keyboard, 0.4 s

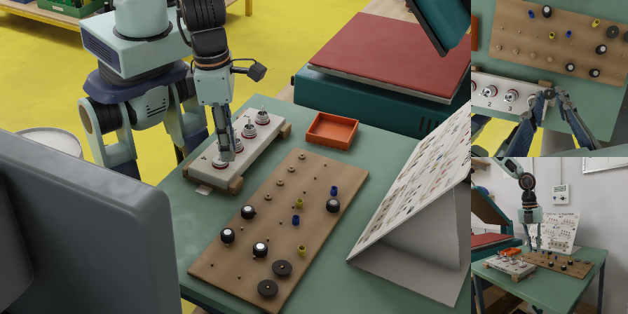R -23 647 881, 12 99 -2, -6 -1 -100, 25. Base. Camera 771, -1 61 79, 100 1 0

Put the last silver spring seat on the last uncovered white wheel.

> a9 f1 w47 x6
